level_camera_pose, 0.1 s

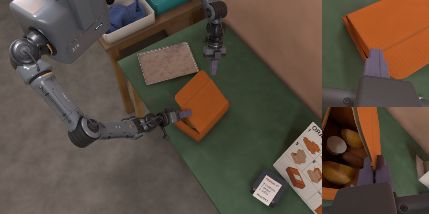R 29 1467 878, 82 37 43, 54 -75 -38, 7. L 155 1390 1056, -5 87 -50, -96 -18 -21, 0. Base. Camera 1618, -6 85 53, 100 7 0
R507867470582537543554425462007 L539847514495587450404482479000 B500500500

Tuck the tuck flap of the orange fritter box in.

R507867469582538543554425462004 L533843508484588455409469471000
